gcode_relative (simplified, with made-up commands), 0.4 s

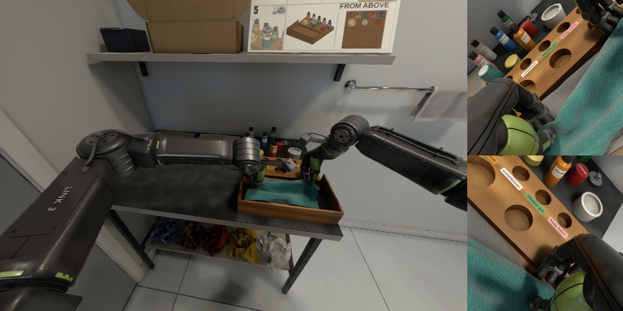R 553 -199 50, -27 -1 -96, 94 20 -27, 23, tips 15 28 124, 21 66 125, 4 66 125, -13 66 122, -28 68 109. L 511 -21 42, -1 -4 -100, -98 21 0, 1, tips 17 -43 122, 21 -60 125, 4 -59 126, -13 -53 122, -28 -54 109. Base. Head 8 35. Camera 109 11 446, 81 11 -58, 14 -99 0

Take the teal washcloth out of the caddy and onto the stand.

T1 G91 G1 X-2.6 Y0.6 Z-5.0 A0.0 B0.0 C0.0 S23.2
T2 G91 G1 X0.0 Y0.0 Z0.0 A0.0 B0.0 C0.0 S0.0
